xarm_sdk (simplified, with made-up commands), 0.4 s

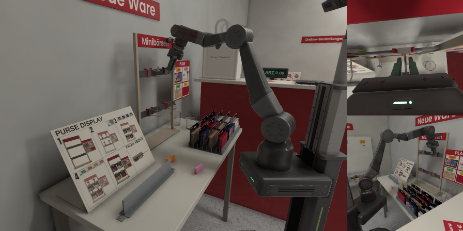R 536 -480 448, 38 -21 -90, -50 -87 0, 19. Base. Camera 534 813 524, -2 -96 -29, -100 2 1
arm.set_servo_cartesian([536.0, -479.7, 447.7, -179.7, -25.6, -29.8])
arm.set_gripper_position(144)
base.move(0.0, 0.0, 0.0)

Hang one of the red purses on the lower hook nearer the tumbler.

arm.set_servo_cartesian([536.4, -478.1, 447.6, -179.7, -25.5, -29.9])
